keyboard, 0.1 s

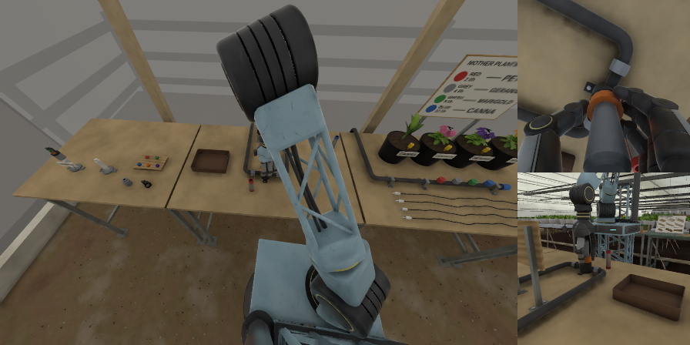R 39 742 569, 0 100 -1, 29 -1 -96, 51, tips 0 -35 175, 30 23 176, 0 38 178, -30 25 176. Camera 815, 0 81 59, 100 0 0

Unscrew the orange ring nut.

> a1 s1 q11 x15
